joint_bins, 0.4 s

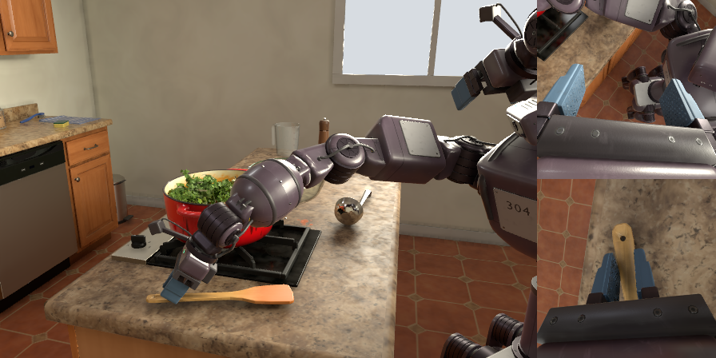R joints 121 39 -120 37 -78 48 54, 989 -268 950, 54 -24 -81, -41 -91 -1, 21. L joints 113 49 -20 108 -53 85 -1, 487 18 1344, -27 -76 -60, -96 28 8, 94. Torso joints 131. Camera 1195 527 1436, -45 -84 -30, -88 48 0

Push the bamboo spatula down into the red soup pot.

150 145 131 149 123 130 117 1 128 128 128 128 128 128 128 255 128
